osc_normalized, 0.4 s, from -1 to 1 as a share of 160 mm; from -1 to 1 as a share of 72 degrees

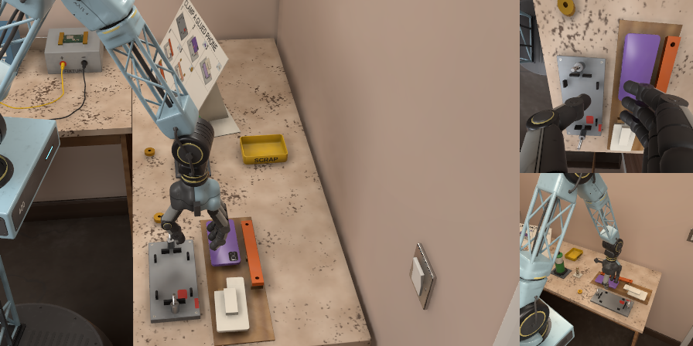R 562 -10 947, 0 0 -100, 98 22 0, 53, tips 0 -39 176, 30 37 178, 0 38 178, -30 38 178. Camera 750 -1173 2114, -3 77 -64, 100 7 4

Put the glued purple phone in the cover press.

[0.039, 0.044, -0.008, 0.000, 0.000, 0.000, 0.14, 0.000, -0.047, -0.001, 0.000, 0.047, 0.000, 0.000, 0.042, -0.001, 0.000, 0.042, -0.001]
